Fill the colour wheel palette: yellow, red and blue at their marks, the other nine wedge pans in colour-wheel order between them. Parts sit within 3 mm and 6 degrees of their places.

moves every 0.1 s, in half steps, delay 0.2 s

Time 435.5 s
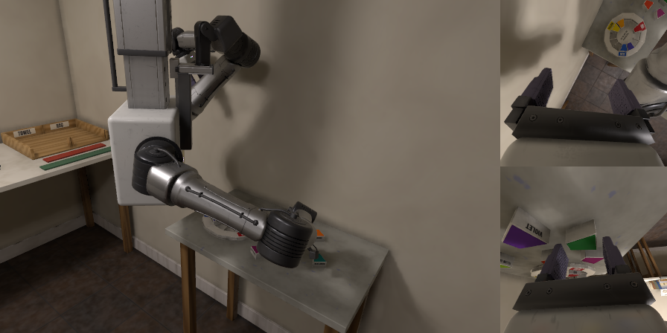C524 R531682481468593517452500412055e523608401 L449562599550587501471518406094e493525552

R500502500
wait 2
R500484500500500500490
R500468500500502500490e499478492
R499452504502504499490e503468495
R494448513500510500500e502468493
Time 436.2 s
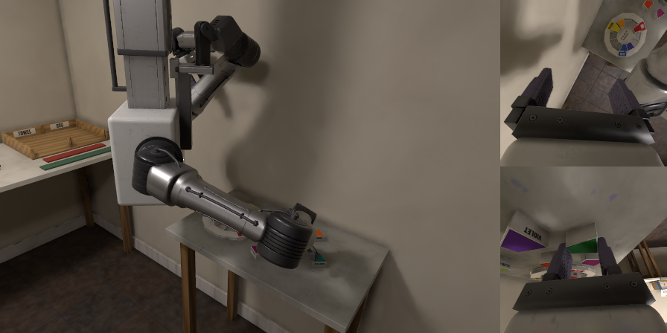C524 R531681481468593517452500412044e523606400 L449562599550587501471518406094e493525552

R483450531501526502500
R473456551501542502500
R462470571500558500500
R456478584500570500500
R453488587502574499500
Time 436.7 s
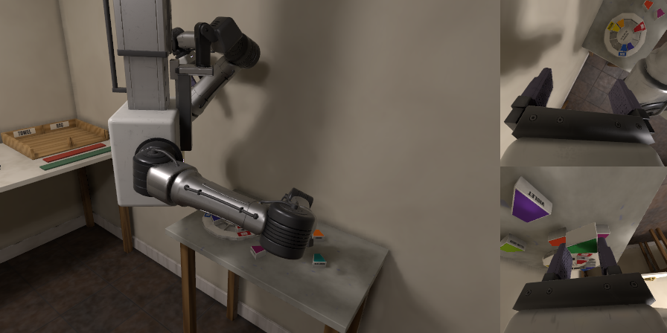C524 R527669489473593525432500426044e525601402 L449562599550587501471518406094e493525551

R455494582502572499500e521520550
R455498580501572502500e521536563
R455500580501572502500
R455502582500574500500
R453500587500578500500
